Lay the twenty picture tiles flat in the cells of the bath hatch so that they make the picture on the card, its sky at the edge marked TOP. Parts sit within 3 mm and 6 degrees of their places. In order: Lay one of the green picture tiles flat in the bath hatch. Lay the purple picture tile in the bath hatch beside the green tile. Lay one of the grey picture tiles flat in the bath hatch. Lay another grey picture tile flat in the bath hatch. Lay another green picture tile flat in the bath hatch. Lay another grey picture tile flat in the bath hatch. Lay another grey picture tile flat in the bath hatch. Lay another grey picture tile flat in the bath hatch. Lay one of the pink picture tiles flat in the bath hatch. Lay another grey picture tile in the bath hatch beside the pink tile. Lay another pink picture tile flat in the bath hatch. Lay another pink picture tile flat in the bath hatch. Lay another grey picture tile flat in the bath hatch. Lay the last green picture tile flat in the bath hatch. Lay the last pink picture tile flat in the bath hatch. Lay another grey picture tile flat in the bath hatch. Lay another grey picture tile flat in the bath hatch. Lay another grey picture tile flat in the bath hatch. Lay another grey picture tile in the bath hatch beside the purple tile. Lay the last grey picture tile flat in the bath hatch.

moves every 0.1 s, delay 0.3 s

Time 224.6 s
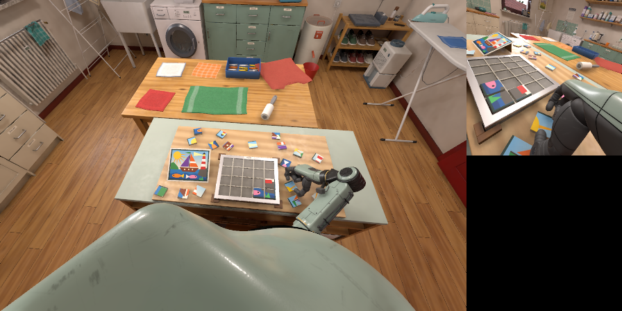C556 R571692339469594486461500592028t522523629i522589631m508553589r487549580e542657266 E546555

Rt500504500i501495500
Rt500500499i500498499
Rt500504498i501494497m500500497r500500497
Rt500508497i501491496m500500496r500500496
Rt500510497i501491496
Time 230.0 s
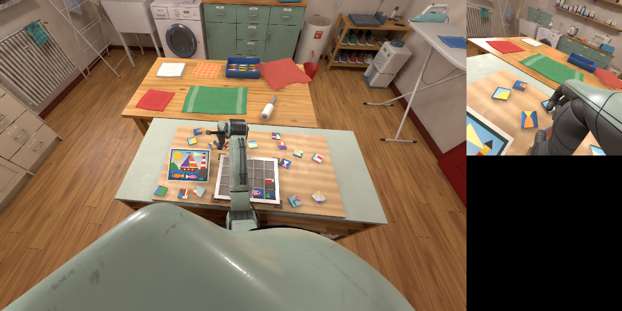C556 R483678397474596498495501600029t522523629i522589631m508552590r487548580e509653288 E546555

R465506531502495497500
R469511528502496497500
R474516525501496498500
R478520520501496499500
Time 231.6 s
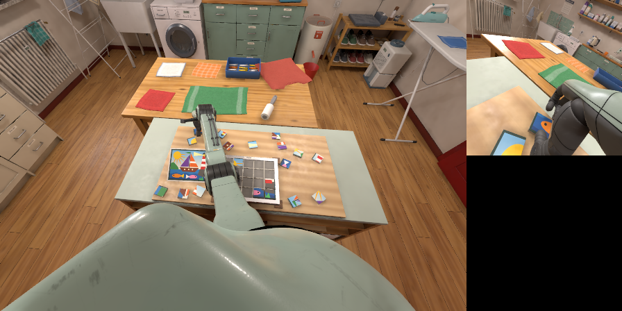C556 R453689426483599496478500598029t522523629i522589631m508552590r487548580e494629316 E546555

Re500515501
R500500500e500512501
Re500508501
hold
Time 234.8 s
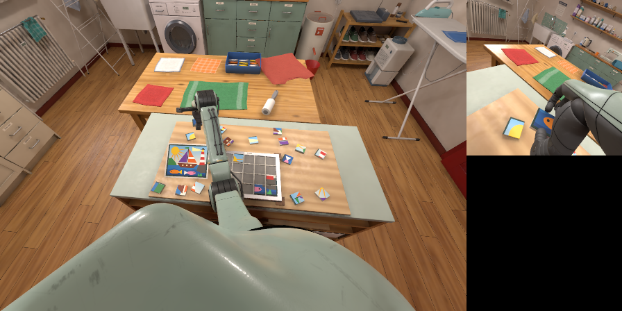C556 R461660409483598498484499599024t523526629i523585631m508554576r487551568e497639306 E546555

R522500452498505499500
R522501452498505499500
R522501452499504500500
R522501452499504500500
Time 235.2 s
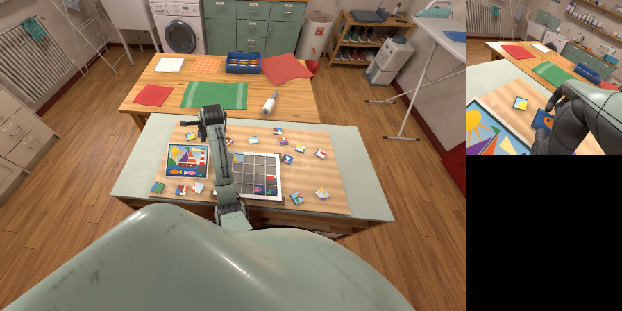C556 R470659388482598499491499600025t523526629i523585631m508554576r487551567e501651291 E546555

R522501451498505499500
R522501451498505499500
R522503452499504500500
R521512453499504500500
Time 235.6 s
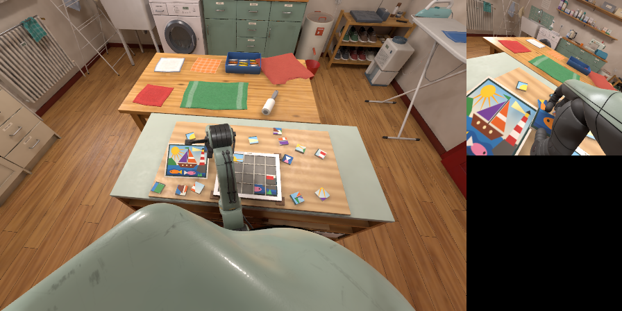C556 R479659367482598500498499600025t523526629i523585631m508554576r487551567e506659275 E546555

R521521454498504500500
R519528459498504500500
R515532466499503499500
R509529478499502499500
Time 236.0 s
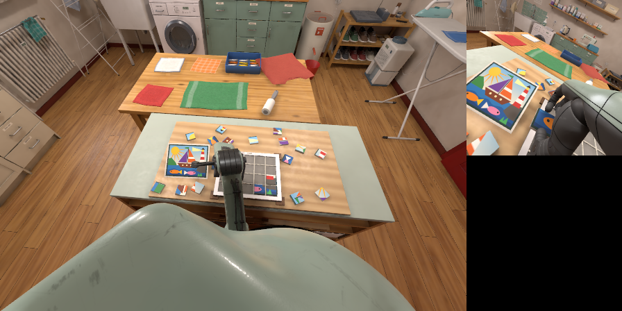C556 R488663346482598501505500600025t523526629i523585631m508554576r487551567e510664255 E546555

R504522490
R502513498
hold
R500500500
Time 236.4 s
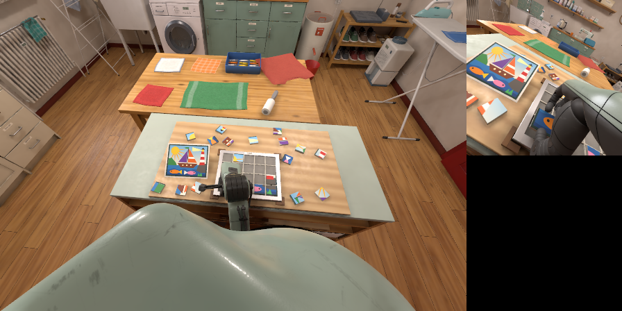C556 R494675334482598501509501600025t523526629i523585631m508554576r487551567e513665232 E546555

hold
hold
R499502500
R499505500501501501500
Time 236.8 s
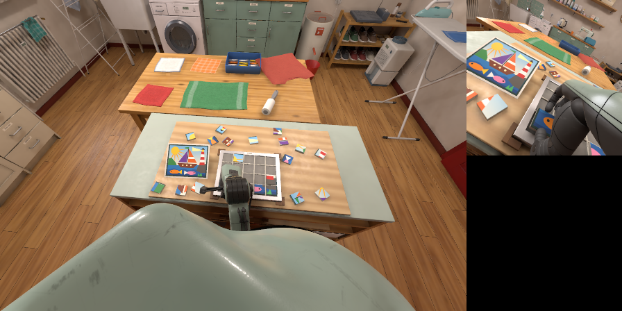C556 R494677333483598500509501600025t523526629i523585631m508554576r487551567e513664229 E546555

R499506500
R499507500
R500506500
R500505500t500509497i501491497
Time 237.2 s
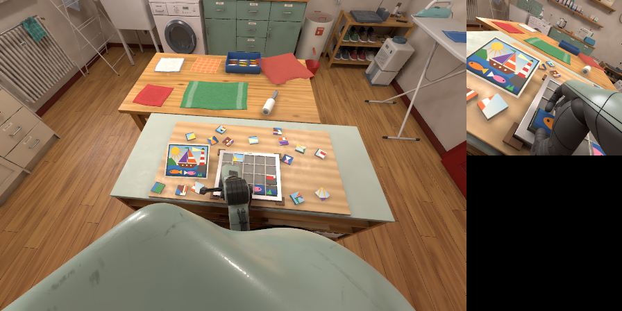C556 R494679333482598501510501599025t523526629i523585631m508554576r487551567e513664228 E546555

R500503500t500504499i500496499
R500502500t500499500i500501500
hold
Rt500498500
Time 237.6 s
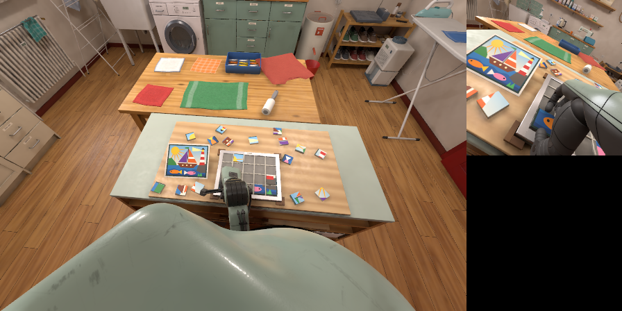C556 R494681333482598501510501599025t523526629i523585631m508554576r487551567e514664226 E546555

Rt500497500i500503500m500499503r500499503
Rt499498500i499504500m500499507r500499506
R500499499r500499506
R500493500m500500507r500499507
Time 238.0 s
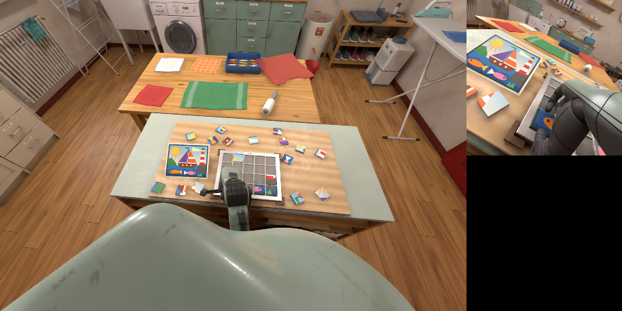C556 R494682334482598501510501599027t522524629i523586631m508554576r487551568e514664226 E546555

R500484501t500501499m500500507r500499506
R497473506500499501500m500499506r500499505
R492465512500498501500
R485465524500496501500r500499501
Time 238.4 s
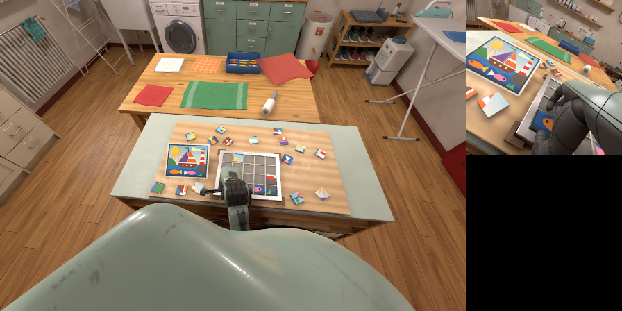C556 R494679334482598501510500599029t522523629i522589631m508553584r487550576e514664226 E546555

R479470534499494502500m500500501
R475480540499492503500
R473490543500492503500
R473497543500493503500
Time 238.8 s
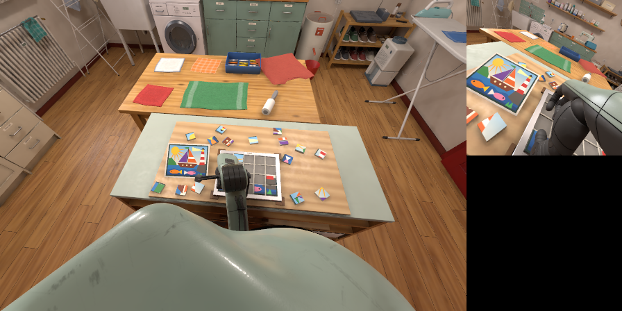C556 R489665341480598501506500600028t522524628i522589631m508552589r487549579e512665242 E546555

R473499543501493503500
R473500543501492503500
R473501543501492503500
R473501544501493504500
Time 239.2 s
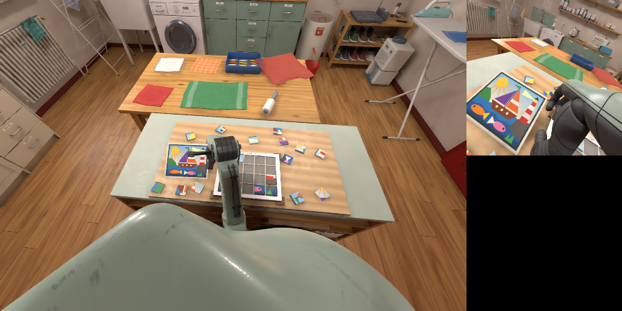C556 R477661360476597497494502600028t522524628i522589631m508552590r487548579e508662265 E546555

R473501543500493504500
R473502543500493503500
R473503543501493503500
R475509540501493503500
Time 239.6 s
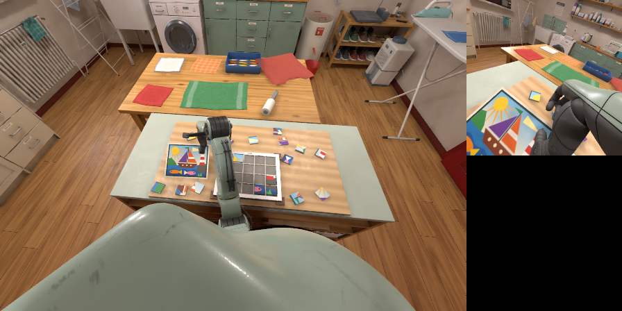C556 R465661379473596494482501598028t522524628i522589631m508552590r487548579e504656282 E546555

R477518537501494503500
R480526533501495503500
R483533527501496502500
R488535519501497502500
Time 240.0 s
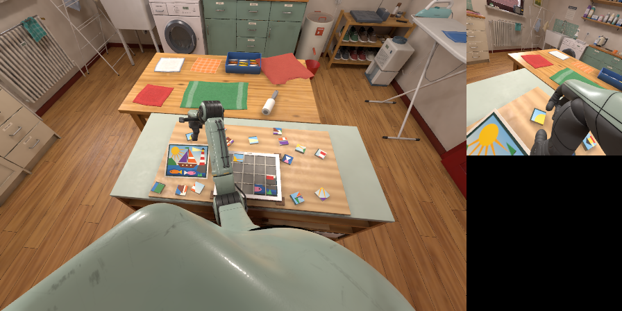C556 R453663397470595489470502596028t522524628i522589631m508552590r487548579e500646298 E546555

R495530509
R499520503
R501511500
hold
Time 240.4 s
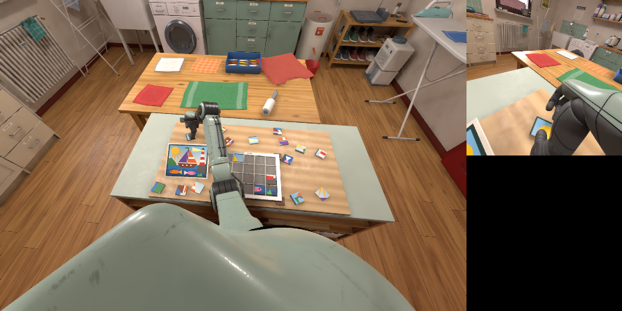C556 R446676408468594486464501593028t522524628i522589631m508552590r487548579e498640306 E546555

hold
hold
R500505499
R501509499
